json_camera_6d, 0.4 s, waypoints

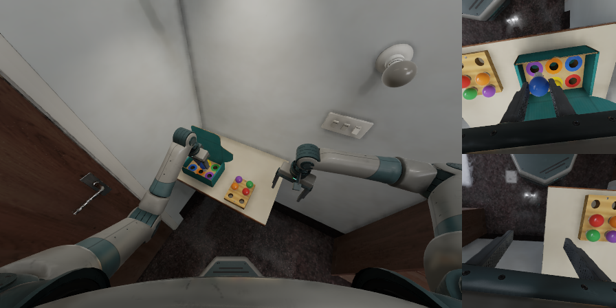R 255 175 711, 0 64 77, -83 -42 35, 110. L -147 58 822, 12 46 88, -88 -36 31, 41. Base. Head 0 50. Camera 826, 0 -64 -77
{"right": {"position": [0.255, 0.175, 0.711], "rotation": [-0.552, 0.643, -0.531, -0.834, -0.424, 0.353], "gripper": 0.110}, "left": {"position": [-0.147, 0.058, 0.822], "rotation": [-0.456, 0.811, -0.365, -0.882, -0.358, 0.307], "gripper": 0.041}, "base": [0.000, 0.000, 0.000], "head": [0.000, 0.874]}

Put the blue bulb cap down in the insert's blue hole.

{"right": {"position": [0.255, 0.175, 0.711], "rotation": [-0.553, 0.645, -0.527, -0.833, -0.425, 0.354], "gripper": 0.110}, "left": {"position": [-0.230, 0.025, 0.872], "rotation": [-0.461, 0.813, -0.355, -0.880, -0.366, 0.303], "gripper": 0.039}, "base": [0.000, 0.000, 0.000], "head": [0.000, 0.874]}
